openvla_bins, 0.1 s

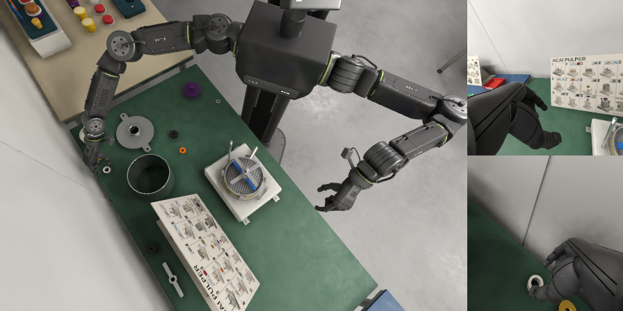R -523 48 1061, 18 52 84, -62 72 -32, 22, tips 13 16 105, 12 64 105, 6 36 63, -8 34 55, -18 33 49. L 250 126 768, -50 20 84, 26 -89 37, 26, tips 13 -13 105, 13 -66 105, 5 -37 62, -8 -34 55, -18 -33 50. Base. Camera 1844, 7 -36 -93

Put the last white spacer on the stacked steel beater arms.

128 130 132 128 128 128 69 128 128 128 128 128 128 128 128 128 128 128 128 128 128 128 128 128 128 128 128 128 83 128 128 128 128 128 128 128 128 128 128 128 128 128 128 128 128 128 128
